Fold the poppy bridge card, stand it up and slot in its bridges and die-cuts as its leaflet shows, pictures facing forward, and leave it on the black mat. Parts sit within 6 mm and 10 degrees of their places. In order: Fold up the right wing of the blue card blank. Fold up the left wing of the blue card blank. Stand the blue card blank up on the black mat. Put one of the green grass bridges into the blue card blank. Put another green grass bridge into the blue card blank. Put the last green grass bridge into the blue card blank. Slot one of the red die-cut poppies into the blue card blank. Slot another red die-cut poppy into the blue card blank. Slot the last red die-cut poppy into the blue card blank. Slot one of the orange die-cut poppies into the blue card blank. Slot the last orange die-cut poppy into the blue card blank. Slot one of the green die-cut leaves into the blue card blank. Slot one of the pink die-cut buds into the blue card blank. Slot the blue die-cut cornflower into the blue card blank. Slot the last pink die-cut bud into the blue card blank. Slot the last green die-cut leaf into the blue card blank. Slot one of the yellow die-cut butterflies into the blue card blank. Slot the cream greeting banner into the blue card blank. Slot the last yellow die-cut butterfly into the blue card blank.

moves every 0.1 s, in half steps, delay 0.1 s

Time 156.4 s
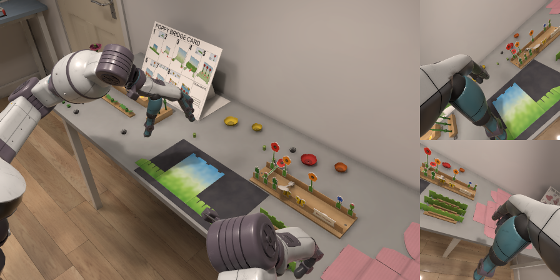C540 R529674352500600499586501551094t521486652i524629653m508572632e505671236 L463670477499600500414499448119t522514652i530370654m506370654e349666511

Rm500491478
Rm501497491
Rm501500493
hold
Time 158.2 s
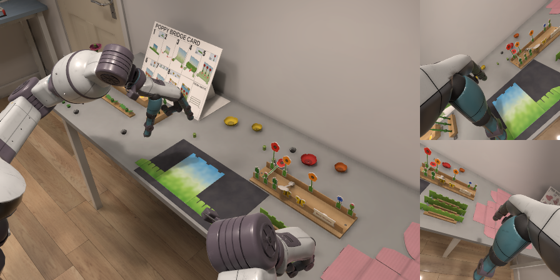C540 R529674351500600499586501551085t521486652i522629653m509555593e505671236 L463670477499600500414499448085t522514652i522371653m508446593e349666511

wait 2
R498502503502500501500
R494504508503500502500
R491506516505498506500
R485508524507496510500e504502505
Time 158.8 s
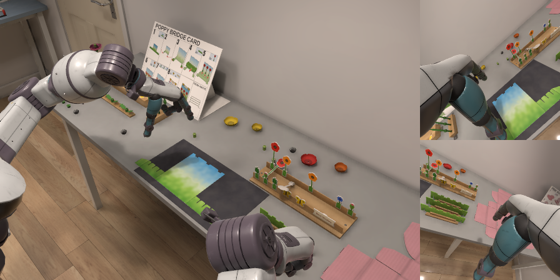C540 R528674353498600501586501551085t521486652i522629653m509555593e505672236 L463669477499600500414499448085t522514652i522371653m508446593e349666511

R479512532510496513500e502498501
R474512538515498516500e502504504
R468514543517498520500e502506504
R461516548519496524500e502506507
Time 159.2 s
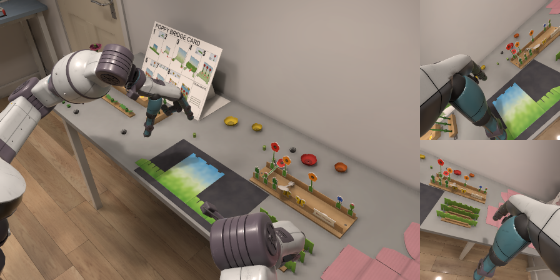C540 R523677361487599510584506554085t521486652i522629653m509555593e506672237 L463670477499600500414499448085t522514652i522371653m508446593e349666511

R456512555521496528500e504506508
R448510559524498535500e504508511
R443506562526498539500e503510510
R440502563526500545500e503510510
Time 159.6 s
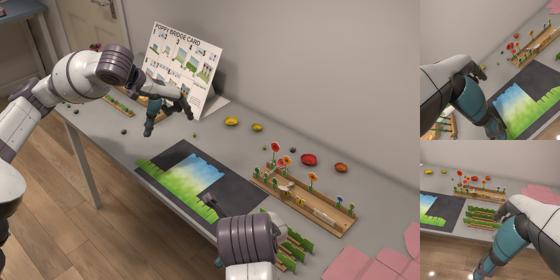C540 R512679374465591524581516557085t521486652i522629653m509555593e507674240 L463669477499600500414499448085t522514652i522371653m508446593e349666511

R435496563525502549500e504510511
R433490565526504555500e504512511
R435482563526506562500e504512511
R439474561525510566500e504516515
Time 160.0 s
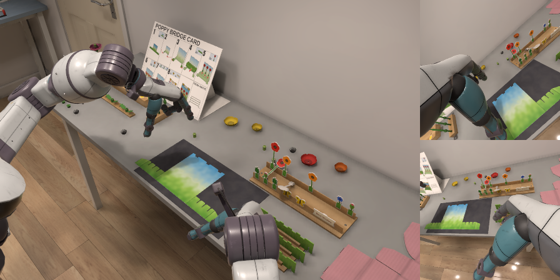C540 R496677389436565540572534560085t521486652i522629653m509555593e508676243 L463670477499600500414499448085t522514652i522371653m508446593e349666511

R446464562523512572500e505514514
R454458561521514576500e505516516
R468454559517516580500e505518516
R482454557515518586500e504520518
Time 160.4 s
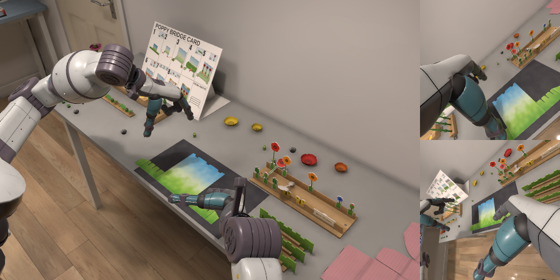C540 R484667403418517554553559561085t521486652i522629653m509555593e510679247 L463669477499600500414499448085t522514652i522371653m508446593e349666511

R501456556511520591500e504520518
R519462554508524596500e504518518
R536470552504526598500e504518518
R551484551500526600500e504520521
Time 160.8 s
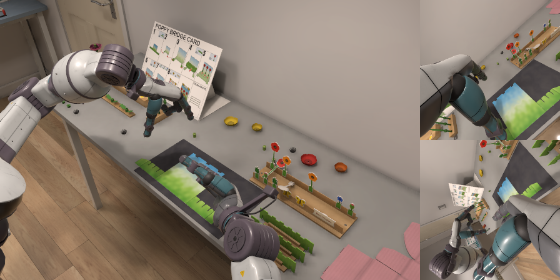C540 R487655416436460566515578561085t521486652i522629653m509555593e511682252 L463670477499600500414499448085t522514652i522371653m508446593e349666511

R567500551497526603500e504518521
R577518548494526608500e505516524
R578532546491526611500
R573542543489526612500
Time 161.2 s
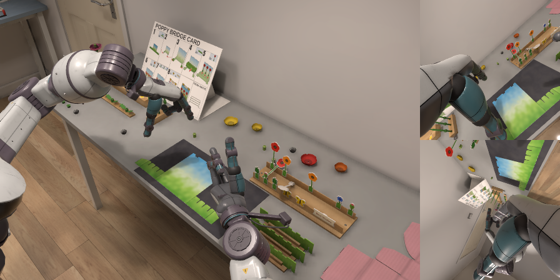C540 R504655427495433574465571561085t521486652i522629653m509555593e512686257 L463670477499600500414499448085t522514652i522371653m508446593e349666511

R557542538489522612500
R536538532491518606500
R517530528493514600500e515486534
R504520525495510594500e516476535
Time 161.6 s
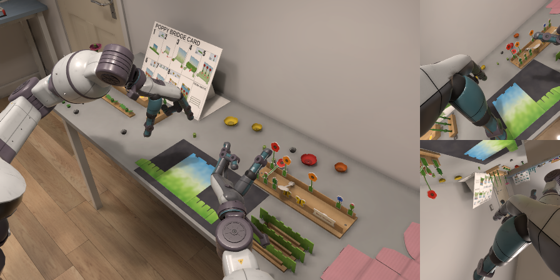C540 R518665435553459574432531566085t521486652i522629653m509555593e515688264 L463670477499600500414499448085t522514652i522371653m508446593e349666511

R489514524495508589500e517474538
R480512523496508585500e516476535
R476512522497508580500e515474536
R476516519495510579500e514472538
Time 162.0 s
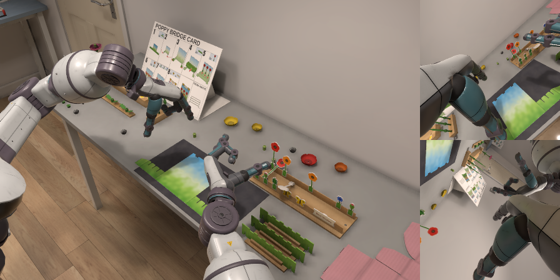C540 R516670440571503570431484571085t521486652i522629653m509555593e518684272 L463670477499600500414499448085t522514652i522371653m508446593e349666511

R474520518493512575500e513474540
R475528516492516574500e513472542
R476534515490520573500e512476544
R479538512488522569500e510476543
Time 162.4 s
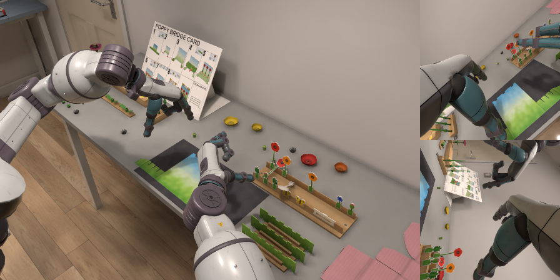C540 R510677443565546561458454579085t521486652i522629653m509555593e521679281 L463670476499600500414499448085t522514652i522371653m508446593e349666511

R480542510486526565500e509476544
R481548506484530561500e508476546
R479548502483532555500e507476548
R480546497483532550500e505476546
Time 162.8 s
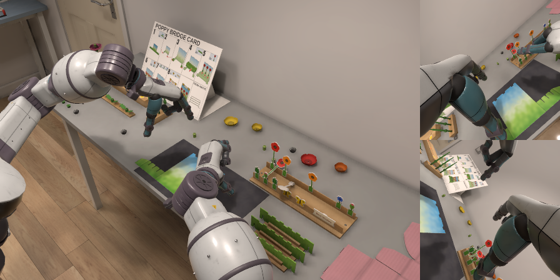C540 R505689444545578543500451587085t521486652i522629653m509555593e523674290 L463669477499600500414499448085t522514652i522371653m508446593e349666511

R480542493483532545500e504474541
R480540490482534541500e504478541
R482536487482534534500e503480540
R481532486483530530500e500480540
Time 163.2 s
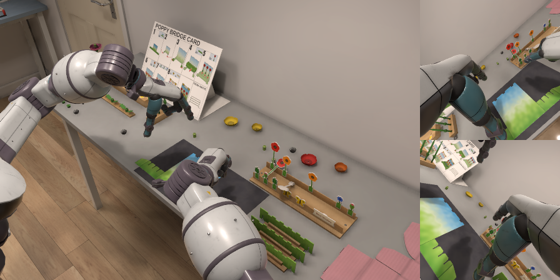C540 R500699441524594524536468588085t521486652i522629653m509555593e524669299 L463670476499600500414499448085t522514652i522371653m508446593e349666511

R482526487484528525500e502480531
R484522485484526521500e499482534
R486518485487524518500e500482527
R486516485488522516500e499484524
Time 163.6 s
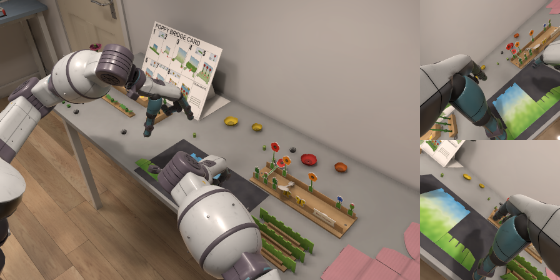C540 R496705437510599510559486580085t521486652i522629653m509555593e524666306 L463670477499600500414499448085t522514652i522371653m508446593e349666511

R488512489489520512500e499486524
R490510490490516507500e500490520
R492506491492512507500e499492514
R495504494494508505500e499492512
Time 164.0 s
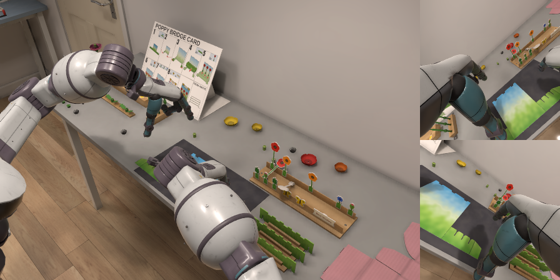C540 R493707434502600502570497572085t521486652i522629653m509555593e524663310 L463670477499600500414499448085t522514652i522371653m508446593e349666511

R498502496496506502500
R500502497
hold
R500500500
hold
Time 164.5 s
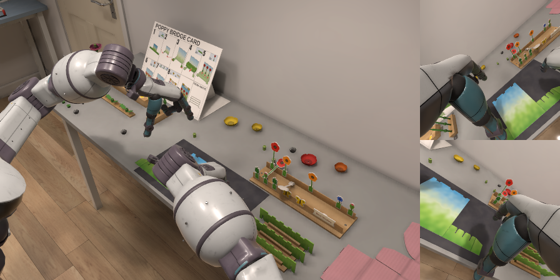C540 R492708433501600500572500569085t521486652i522629653m509555593e524663312 L463670477499600500414499448085t522514652i522371653m508446593e349666511

hold
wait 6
R500504500t500502500i500491502 L502512504500502500500t500498500i500509502
R500508500t500505501i500488502 L506524509500504500500t500495501i500512502
R500512500t500508501i500486501 L506534515500506500500t500492501i500514501
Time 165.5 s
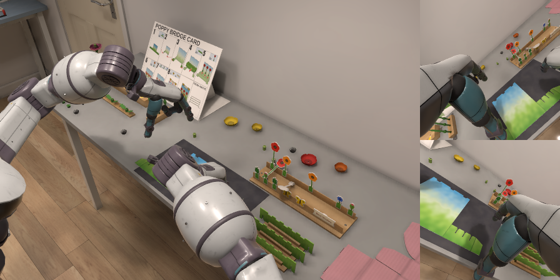C540 R492708433501600500572500569081t522488652i522624654m509555593e524663312 L463671477499600500414499449081t522512652i522376654m508446593e349666511

R500512500t500509501i500488500 L508542516500506500500t500491501i500511500
R500512500t500510500i500489500 L510546517500506500500t500490500i500510500
R500514500t500511500i500490498 L511546518501508498500t499489500i499510499
R500516500t500511500i500490493 L510546520501508498500t500489500i500511493
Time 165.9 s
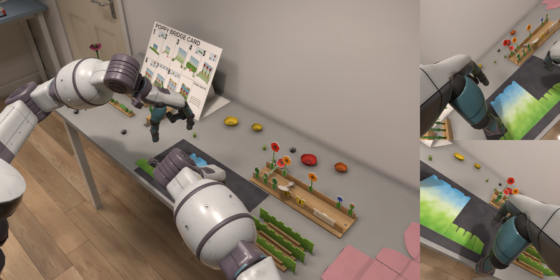C540 R492711433501600500572500569061t522499653i522608654m509555593e524664312 L465680481499600500412499453062t522501653i522391654m508446593e345670511

R499516502t500511500i501490487 L510546517500508500500t500489500i501511487
R499516502t500510497i502491484 L510548517498508499500t501490497i503510484
R500518500t501510490i501496492 L510546520500508497500t501490490i503509488e481508496
R500518500t502511483i501497494 L508546519501506498500t502489483i501503494e482506497
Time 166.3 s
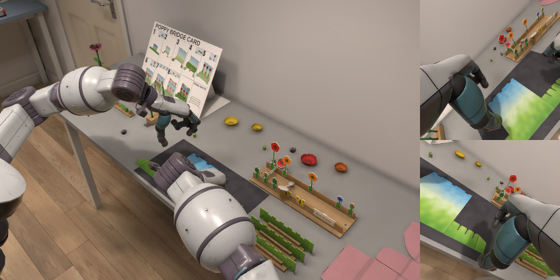C540 R492715434501600500572500569040t522513652i524594639m509555593e524667312 L467691485499600500409499459040t522487652i524407639m508446593e342673510

R500518500t502510489i500499500 L510546517501506498500t502491483i501502498
R501518498t500510501i502491495m500500497 L510548517500508500500t501496490i500501499
R501518498t499498501i500500498m499500500e500502497 L510546520500508500500t500496496
R500516500t500500495i500501500m500500501 L511546518501508498500t499500502i500502500
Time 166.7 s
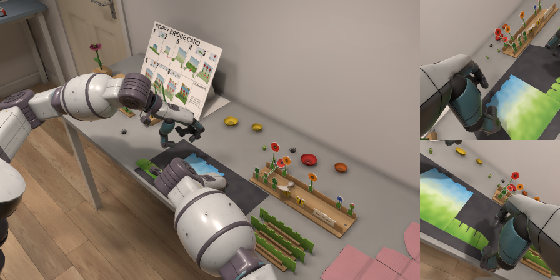C540 R492719433501600500572500569025t524526642i525589635m509555591e524669311 L469701489499600501407499464028t524477634i525410635m508446593e339675509

R499514502t501498493i499504501 L510546517501508498500t500495501i501506498m500500498
R500516500i500502500 L508548516500508500500t500499499i500500501m501500500
R502514501t500500497 L508548513498506499500i500501500
R500512500 L507550510500504497500t500500498i499497501m500500501
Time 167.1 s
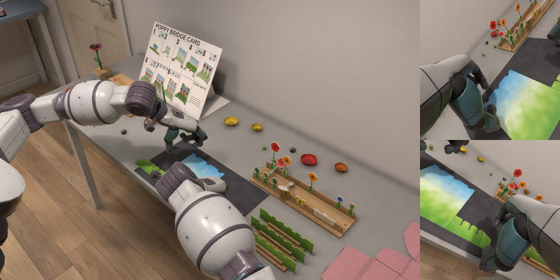C540 R492722433501600500572500569029t524524636i524592635m509555593e523670311 L471711492499600501405499470024t524473634i525413635m509446592e337678508

R498512499 L504550508501502498500i500498500
R500510500 L502548504
R500508500 L500544500e494506498
R500508500 L500534500
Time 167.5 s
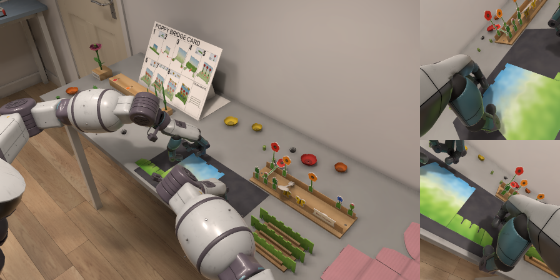C540 R492724433501600500572500569029t524524634i525593635m509555593e523672311 L472722494500600501404500471025t524473633i525410635m508446593e336682508

R500506500 L499524502
L499514502
hold
hold
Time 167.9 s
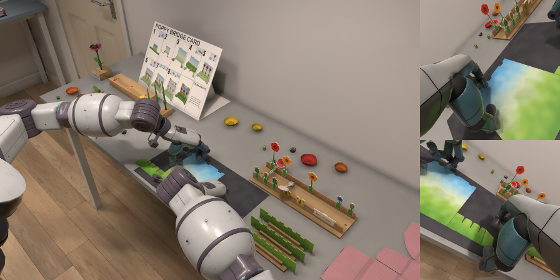C540 R492725433501600500572500569029t524524634i525593635m509555593e523672311 L472726494500600501404500471025t524473633i525410635m508446593e335683507

hold
R504518498 L500512500
R508534499e499514492 L502524501499500502500
R506532499e499512494 L502526501
R503520500e500508497 L502518501
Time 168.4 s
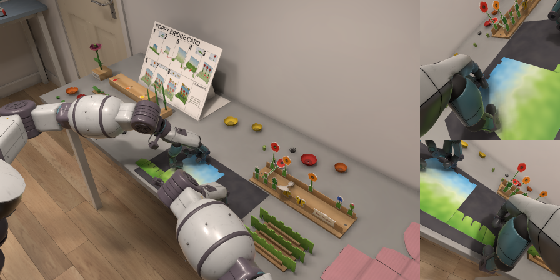C540 R493729433501600500572500569029t524524634i525593635m509555593e523674310 L472729494499600501404500471025t524473633i525410635m508446593e335683507

L498510499
R500502500
hold
hold
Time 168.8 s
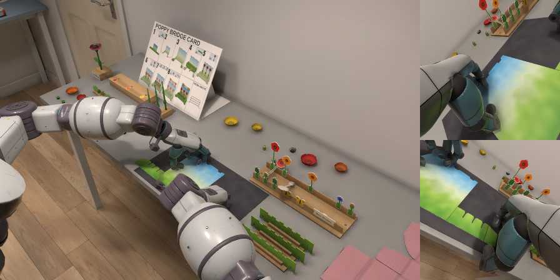C540 R493731433501600500572500569029t524524634i525593635m509555593e523675310 L472730494500600501404500471025t524473633i525410634m508446593e335684507

Li499500502
hold
R500504503
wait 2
Rt500501500i500498501
Rt500504500i500495501
hold
R500504500t501505500i501495500
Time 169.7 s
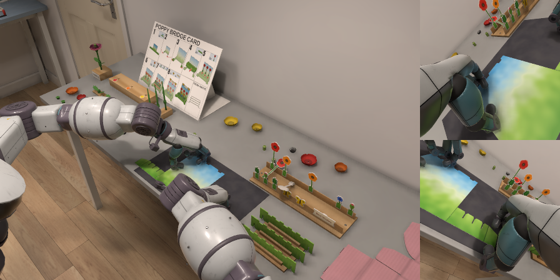C540 R493731433501600500573499569026t524526633i525591635m509555593e523675310 L473730494500600501404501471025t524473633i525411635m508446593e335684507

Ri501495500
Rt500503500i500495500
Rt500502500i501495500
Rt500502500i500500501
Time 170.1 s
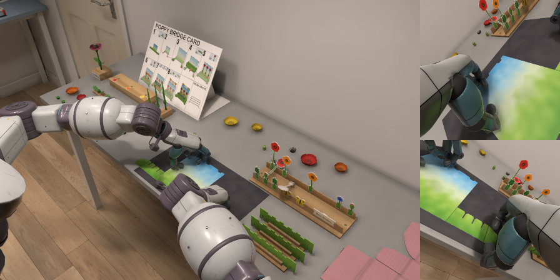C540 R493731433501600500572499569019t524531634i525586635m509555593e523675310 L473730494500600501404501471025t524473633i525411635m508446593e335684507

Rt500502500i500501500
Rt500499499i500499499 Li499499502
Rt500500499i500496499m500500497
Rt500501499m500499496
hold
Ri501496499m500500496
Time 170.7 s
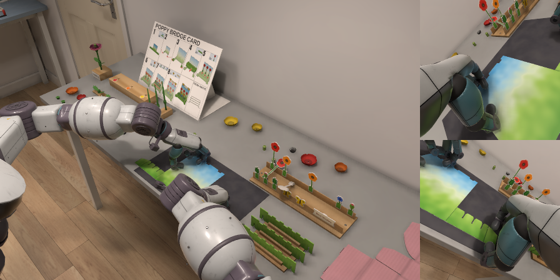C540 R493731433501600500573499569018t524531633i525585635m509554590e523675310 L473730494500600501404501471025t524473633i525411635m508446593e335684507

Rm500500496
Ri501495499m500500496
Rm500500496
Rm500500496
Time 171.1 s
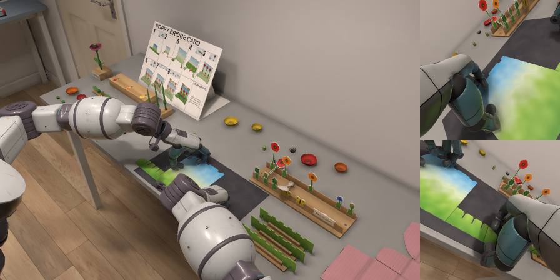C540 R493731433501600500573499569018t524531633i526585635m509554585e523675310 L473730494500600501404501471025t524473633i525411635m508446593e334684507

Rt500502499 Li499498501
Rt500503499m500501498
R498500499t500505498i501493498m500501498
R498496499m500501498
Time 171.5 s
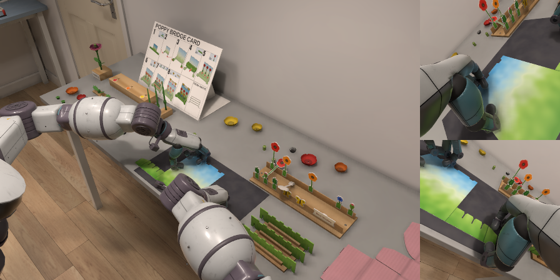C540 R493731433501600500573499569018t524531633i526585635m509555581e523675310 L472730494500600501404501471025t524473633i525410635m508446593e334684507

R500492500m500501498
R499488502 Li499498502
R499484502t500505499
R498478503m500500499
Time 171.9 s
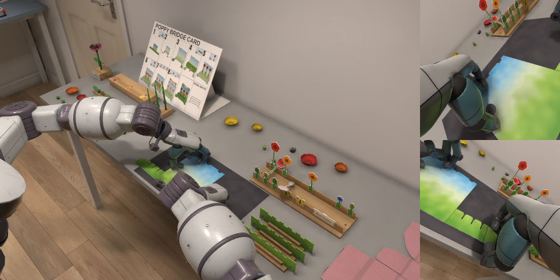C540 R493729433501600500573500569018t525532633i525585635m509556579e523675310 L472730494500600501404501471025t524473633i525410635m508446593e334684507

R494466505
R490458510e502474514
R484452518502498501500e500470523
R476450525502498504500e498474529
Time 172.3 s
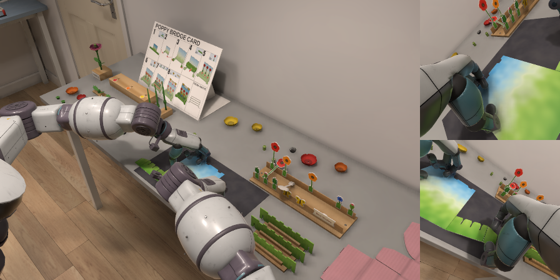C540 R492721435501600500573500569018t525532633i525585636m509556579e523671312 L472730494500600501404501471025t524473633i525411635m508446593e334684507

R469454532505498506500e497484530
R462460537510500510500e497498528
R459472542512500511500e496508529
R456482545512498511500e492508537
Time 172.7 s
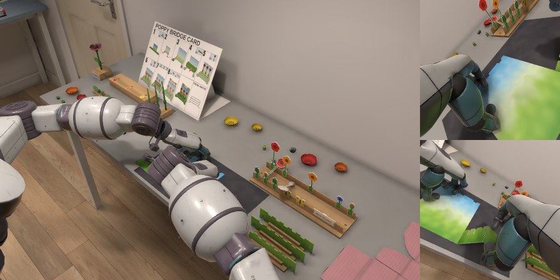C540 R484711442495600506573500569018t525532633i525585636m509556578e523667319 L472730494500600501404501471025t524473633i525411635m508446593e334684507

R452494547512498511500
R452504547513498512500
R453516545513498512500
R456528542513500512500e487538528
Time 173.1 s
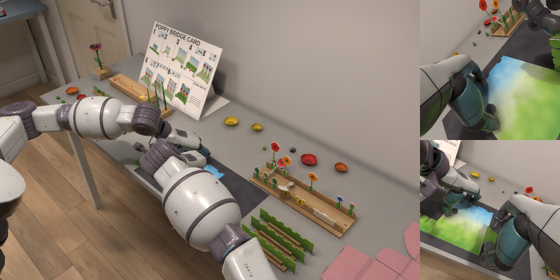C540 R474710453486598514572500569018t525532633i525585636m509556578e521671327 L472730494500600501404501471025t524473633i525411635m508446593e334684507

R460538540513500512500 Li499497502
R465544534512498511500
R472546527508498509500
R477546520508500506500
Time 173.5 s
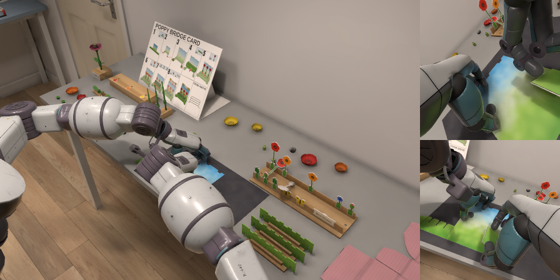C540 R466718462478595522572501569017t525533633i525586636m509556578e518680332 L472730494500600501404501471025t524473633i525411635m508446593e334684507

R484540515t499504499i501492497e491530506
R487534510e494518505
R494526505
R496520502
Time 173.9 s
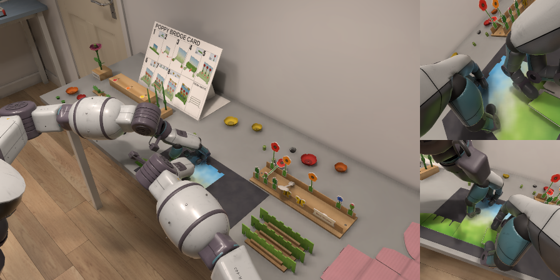C540 R463725465477594524573500569017t525533633i525585636m509556578e516686334 L472730494500600501404501471025t524473633i525411635m508446593e334684507

hold
Ri501492497
R500506500 Li499496502
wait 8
Li499496503
hold
hold
hold
Li499496502
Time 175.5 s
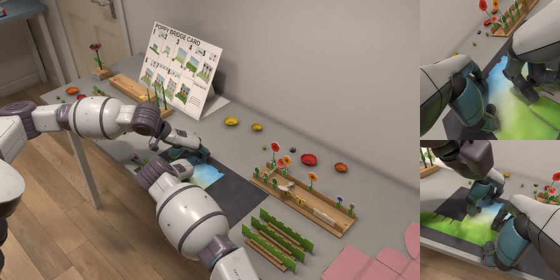C540 R463727465477594525573500569016t525533633i525584635m509556578e515688334 L472730494500600501404501471025t524473633i525410635m508446593e334684507

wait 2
R501500498497498498500
R501492498494498495500
R501492498494500495500
R501496498495500496500
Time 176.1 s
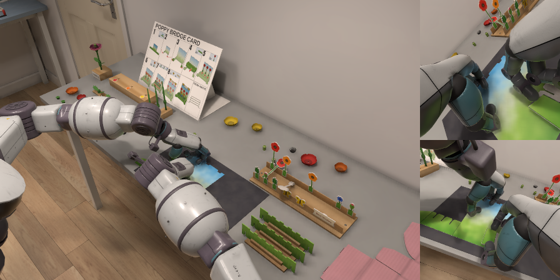C540 R463725465478595522572500569016t525533633i525584635m509556578e515686336 L472730494500600501404501471025t524473633i525411635m508446593e334684507

R501498498498500496500
R501496498498500496500
R502496497497498498500
R501496498497498498500
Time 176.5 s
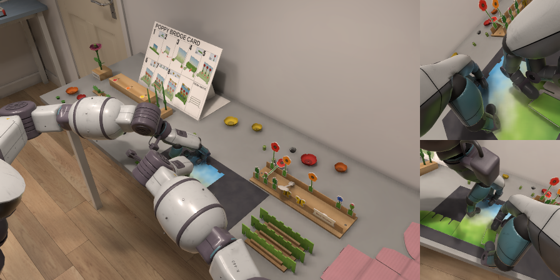C540 R463724465481596520573500569016t524533633i525584635m509556578e515684337 L472730494500600501404501471025t524473633i525411635m508446593e334684507

R501498498497500498500
R501498498497500498500
R501498498497500498500
R501498496497500498500t500504498
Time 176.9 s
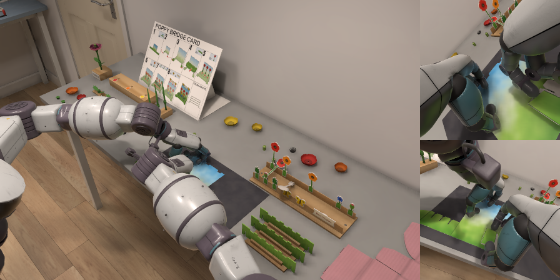C540 R463723464482597519572500569016t524533633i526584635m509556578e515683338 L472730494500600501404501471025t524473633i525411635m508446593e334684507

R502498497497498498500
R502498497497498498500 Li499495502
R501498498497500498500t500505499i501493498
R501498498497500498500
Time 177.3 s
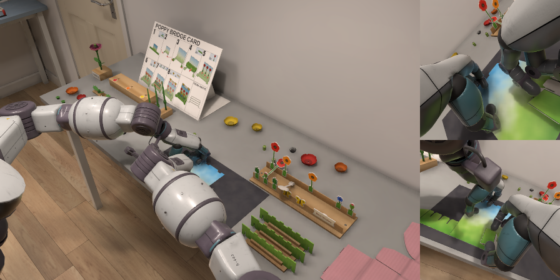C540 R464722464484597517572500569016t524533633i526583635m509556578e516681339 L472730494500600501404501471025t524473633i525410635m508446593e334684507

R502498497497500498500
R502498497497500498500
R502498497497500498500
R502498497497500498500e502484504
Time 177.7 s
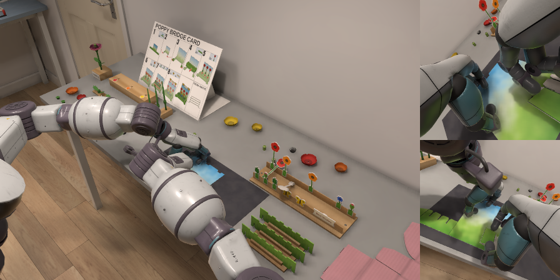C540 R464721463486598515572500569015t524533634i526583635m509556578e515680340 L472730494500600501404501471025t524473633i525410635m508446593e334684507

R502498497497500498500
R504494495497500498500
R510484490495500496500
R517472480495500494500
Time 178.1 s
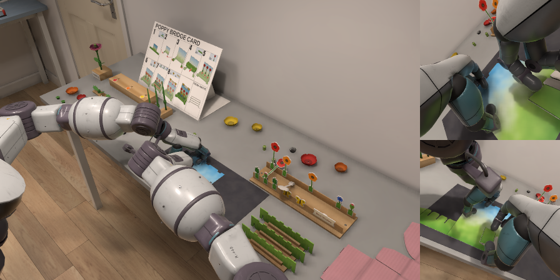C540 R465720463488598513572500569015t524533634i526582635m509556578e516677341 L472730494500600501404501471025t524473633i525410635m508446593e334684507

R527464470492500491500
R537464468490500490500t500505498i500496500
R540474467488500489500t500505498e512456481
R538484466487500490500i500498500 Li499497502
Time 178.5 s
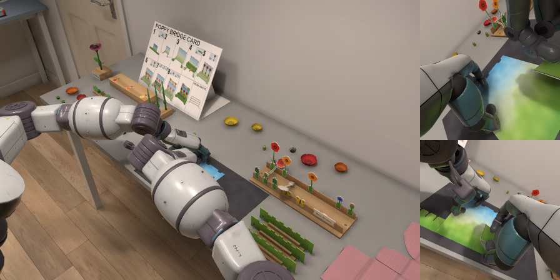C540 R471712456494600507572499569009t524536633i527576633m509556578e518671338 L472730494500600501404501471025t524473633i525409635m508446593e334684507

R533490472489500492500t500506498i500497500
R527496480492500494500i500497500
R516502489495500496500i500498501
Rt500503499i500500502m500499502
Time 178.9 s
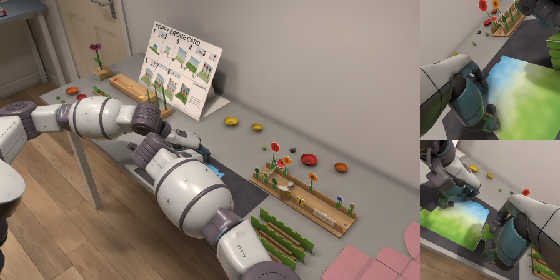C540 R477710450500600501572499569006t524538633i527573632m509556578e520665334 L472730494500600501404501471025t524473633i525409635m508446593e334684507

Rt500503499m500499504 Li499498501
Rm500499504
hold
Rm500500502
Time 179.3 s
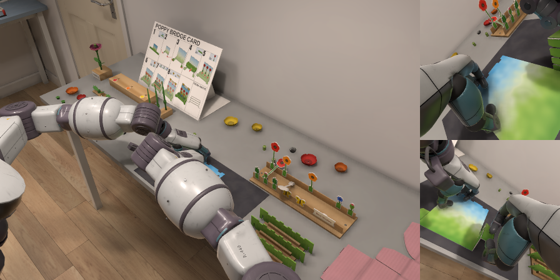C540 R477710450500600501572499569004t525538634i527572633m509555582e520665334 L472730494500600501404501471025t524473633i525409635m508446593e334684507

Rm500500502 Lt500503500i499496502
Rt499498500i498507503m500500503 Li499495502
Rt499491503i497516506m500500506
Rt497484505i496522506m500500507 Li499494502
Rt499486503i497521505m500500507
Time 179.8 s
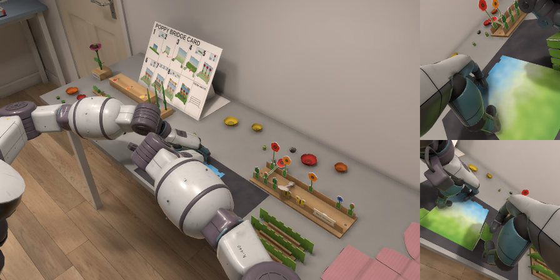C540 R477710450501600501572499569014t524533635i525581637m509554588e520664334 L472730494500600501404501471028t524476633i525409635m508446593e334684507

R502502501t500491502
Ri500504501 Li499494502
Ri500500501
Ri500499500
